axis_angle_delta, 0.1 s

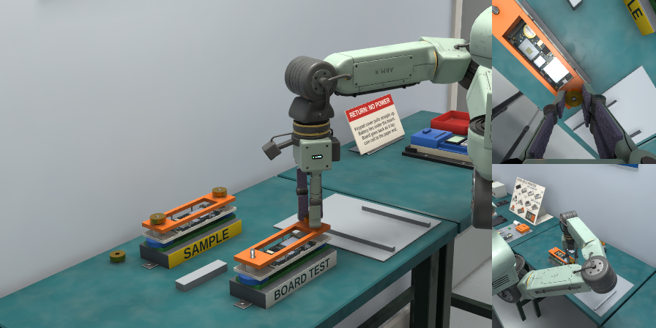R 563 56 97, 0 0 -100, 80 -61 0, 27. Base. Camera -220 976 616, 68 -66 -33, -71 -71 -4

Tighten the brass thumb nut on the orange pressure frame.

position: -0.1 -0.1 0.0; rotation: 0.00 0.00 -1.00 31.0; gripper: 1.7
base: 0.0 0.0 0.0
